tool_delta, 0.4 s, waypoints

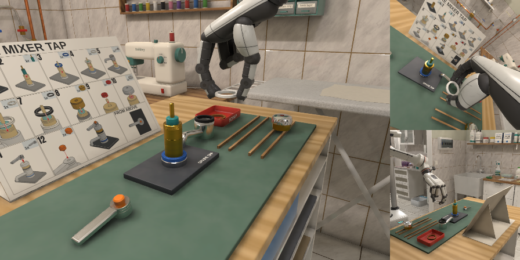R 67 135 606, 1 100 0, -84 1 54, 45, tips 22 33 177, 34 99 178, 9 100 178, -14 61 80, -31 59 72. Camera 296, -1 35 94, 100 2 0

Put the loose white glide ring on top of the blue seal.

R585544475499501499485t500509499i500495499m500496499r500500500l501499501
